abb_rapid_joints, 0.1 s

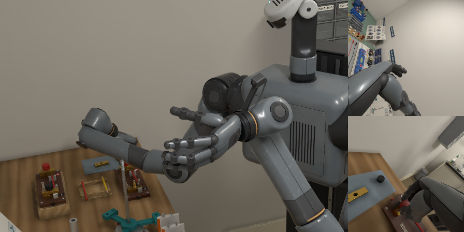R joints 8 24 78 77 -39 -113 104, 42 -698 840, 1 -1 -100, -98 21 -1, 13, tips 16 31 123, 25 59 124, 6 62 124, -14 43 56. L joints 41 14 -33 134 -12 -80 143, 528 -12 1339, 59 -79 17, -80 -55 23, 96, tips 17 13 122, 29 -106 123, 6 -107 125, -18 -107 121. Torso joints 670. Base. Camera 1266 659 1819, -68 -61 -41, -65 76 -6
T_ROB_R: MoveAbsJ [7.7,23.5,77.7,76.8,-38.5,-113.4,103.9], vmax, fine, tool0;
T_ROB_R: g_MoveTo 12.7;
T_ROB_R: Set_thumb [15.7,31.4,122.8];
T_ROB_R: Set_index [24.6,58.8,124.0];
T_ROB_R: Set_middle [5.6,62.2,123.8];
T_ROB_R: Set_ring [-13.5,42.6,56.4];
T_ROB_L: MoveAbsJ [40.8,14.4,-32.6,134.3,-11.8,-80.0,143.2], vmax, fine, tool0;
T_ROB_L: g_MoveTo 96.0;
T_ROB_L: Set_thumb [16.9,12.6,122.0];
T_ROB_L: Set_index [29.1,-106.0,123.5];
T_ROB_L: Set_middle [5.6,-106.9,124.6];
T_ROB_L: Set_ring [-18.0,-107.0,121.0];
Set_torso [669.8];
Set_base [0.0,0.0,0.0];

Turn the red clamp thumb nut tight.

T_ROB_R: MoveAbsJ [7.9,23.8,77.8,76.3,-39.0,-113.9,104.4], vmax, fine, tool0;
T_ROB_R: g_MoveTo 0.2;
T_ROB_R: Set_thumb [21.2,62.2,109.4];
T_ROB_R: Set_index [23.6,44.1,117.9];
T_ROB_R: Set_middle [5.6,46.6,116.7];
T_ROB_R: Set_ring [-13.4,42.2,56.7];
T_ROB_L: MoveAbsJ [40.6,14.5,-32.5,134.5,-11.8,-79.9,143.2], vmax, fine, tool0;
